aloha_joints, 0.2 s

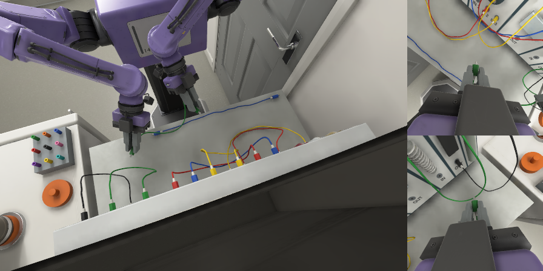R joints 150 34 40 135 58 85 -85, 453 -207 164, 53 -35 -77, -54 -84 1, 14. L joints 153 6 62 127 81 76 -64, 388 20 183, 60 18 -78, 46 -88 14, 14. Torso joints 734. Base. Camera 717 -67 776, -34 13 -93, 34 94 0
[2.679, 0.097, 1.074, 2.221, 1.413, 1.332, -1.121, 0.15, 2.623, 0.600, 0.702, 2.356, 1.014, 1.477, -1.481, 0.15, 0.734, 0.000, 0.000, 0.000]

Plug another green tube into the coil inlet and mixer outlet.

[2.597, 0.069, 1.053, 2.062, 1.354, 1.215, -1.281, 0.09, 2.591, 0.679, 0.645, 2.277, 0.955, 1.295, -1.655, 0.09, 0.734, 0.000, 0.000, 0.000]
